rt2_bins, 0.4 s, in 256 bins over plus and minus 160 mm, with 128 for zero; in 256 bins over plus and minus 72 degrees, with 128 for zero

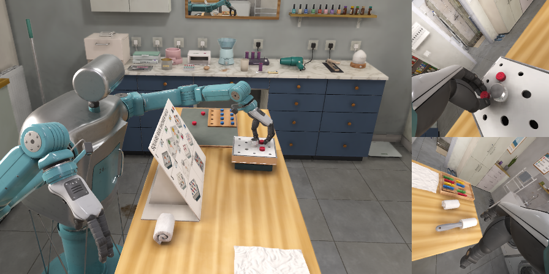R 466 -553 1072, 0 0 -100, 87 -50 0, 96, tips 15 -12 123, 21 106 124, 4 106 125. L 718 310 919, 1 0 -100, -100 4 -1, 17, tips 16 -31 124, 24 -63 125, 7 -63 126. Base. Camera 836 -1047 1588, -23 87 -44, 97 26 1

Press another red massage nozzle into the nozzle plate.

0 128 128 128 128 128 128 0 128 128 128 128 128 128 128 128 128 128 128 132 128 128 128 188 128 132 128 128 124 128 128 124 128 128 128 128
